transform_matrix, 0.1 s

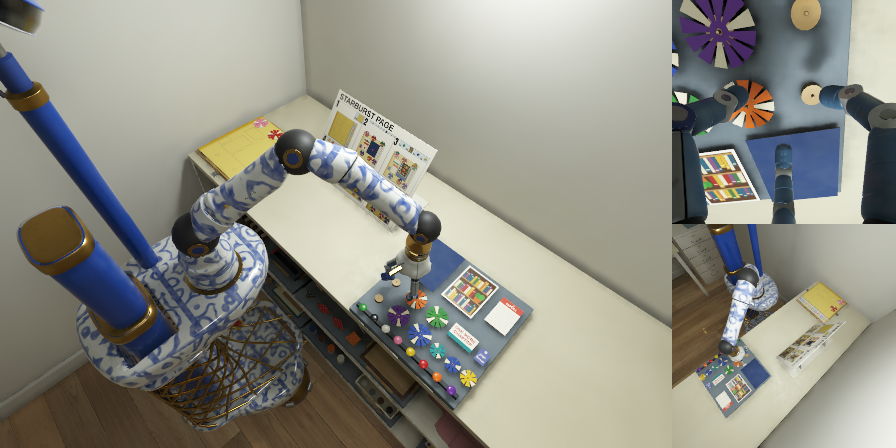R 428 -397 68, -1 0 -100, 65 76 0, 69, tips 0 -43 147, 37 21 147, -37 21 146. Base. Camera -65 -631 983, 42 45 -79, 73 -69 0
matrix: -0.760 0.649 -0.006 0.428 0.649 0.760 0.003 -0.397 0.007 -0.001 -1.000 0.068; gripper: 0.069; thumb: 0.000 -0.043 0.147; index: 0.037 0.021 0.147; middle: -0.037 0.021 0.146
base: 0.000 0.000 0.000

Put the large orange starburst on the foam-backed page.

matrix: -0.761 0.649 -0.005 0.428 0.649 0.761 0.002 -0.396 0.005 -0.002 -1.000 0.069; gripper: 0.070; thumb: 0.000 -0.042 0.147; index: 0.036 0.021 0.147; middle: -0.038 0.021 0.146
base: 0.000 -0.029 0.000
